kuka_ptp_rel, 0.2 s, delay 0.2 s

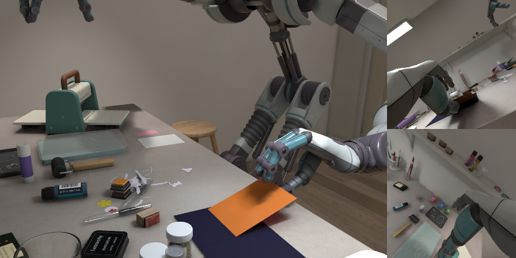R joints 128 23 -84 89 -117 84 -114, 850 43 1110, 0 0 -100, 100 0 0, 119, tips 21 -14 152, 30 130 154, 6 130 155. L joints 3 60 10 95 31 23 30, 666 600 812, 82 -17 -54, -54 7 -84, 43, tips 22 -26 153, 30 -89 154, 6 -89 154. Torso joints 396. Camera 1155 1010 1107, -57 -77 -29, -80 60 0

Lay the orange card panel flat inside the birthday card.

L: PTP_REL {A1 0.42, A2 0.13, A3 0.06, A4 0.72, A5 0.35, A6 -2.70, A7 -0.18}
L: GRIP(47.8)
L: SET_thumb({thumb_x 0.0, thumb_y 2.2, thumb_z 0.0})
L: SET_index({index_x 0.0, index_y -2.4, index_z 0.0})
L: SET_middle({middle_x 0.0, middle_y -2.9, middle_z 0.0})
